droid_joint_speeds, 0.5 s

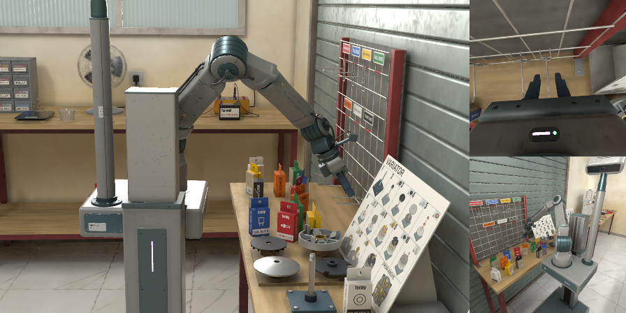R joints -41 -43 -124 114 -82 26 57, 14 -565 129, 4 -50 -86, -100 -8 0, 30. Torso joints 538. Base. Camera -1767 -249 674, 97 2 -24, 2 -100 1

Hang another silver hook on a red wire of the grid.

[-0.07, -0.23, -0.05, -0.05, -0.40, 0.06, 0.28, 0.73, -0.002, 0.000, 0.000, 0.000]
